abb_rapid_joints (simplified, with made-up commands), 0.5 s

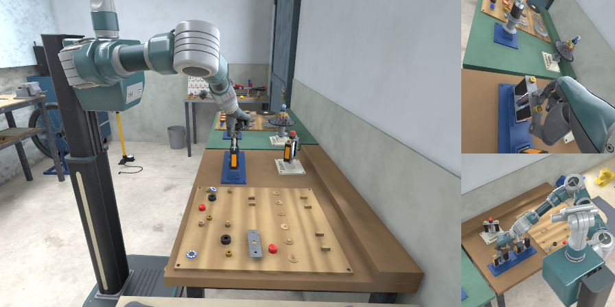R joints 99 21 -116 112 59 -37 51, 452 119 104, 0 0 -100, 52 85 0, 7, tips 17 32 106, 19 63 108, 6 44 68, -10 41 60, -21 40 55. Torso joints 735. Base. Camera 498 -869 440, -6 92 -38, 100 7 1
MoveAbsJ [99.5,20.7,-115.9,111.8,59.3,-37.0,50.6], v10, fine, tool0;
g_MoveTo 6.8;
Set_thumb [17.3,31.5,105.8];
Set_index [18.6,62.6,107.9];
Set_middle [6.3,44.1,68.5];
Set_ring [-9.6,41.1,60.0];
Set_little [-21.5,40.4,54.8];
Set_torso [734.6];
Set_base [0.0,0.0,0.0];

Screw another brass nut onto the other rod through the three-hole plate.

MoveAbsJ [98.8,20.6,-115.1,112.3,57.0,-39.4,54.2], v10, fine, tool0;
g_MoveTo 0.0;
Set_thumb [17.3,36.5,106.0];
Set_index [18.3,57.5,107.9];
Set_middle [6.3,43.7,74.7];
Set_ring [-9.6,40.1,66.5];
Set_little [-21.5,39.3,59.5];
Set_base [-0.1,-0.1,0.0];
